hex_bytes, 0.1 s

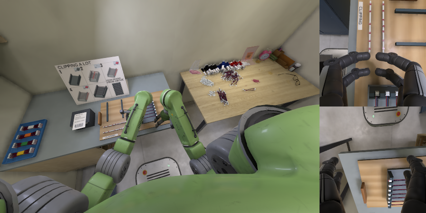R 51 623 278, 1 100 3, -98 2 -20, 126, tips 18 -79 144, 18 78 144, -18 78 144, -18 -78 144. L -199 653 289, -47 87 -11, -25 -1 97, 9, tips 18 12 131, 18 -12 131, -18 -12 131, -18 13 131. Base. Camera 723, 0 85 53, 100 0 0

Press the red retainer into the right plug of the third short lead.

72B8EE8237EA81E78D0008008008008008008008008008008008008008F67EF8C580A7F1808EEA800800800800800800800800800800800800800800800
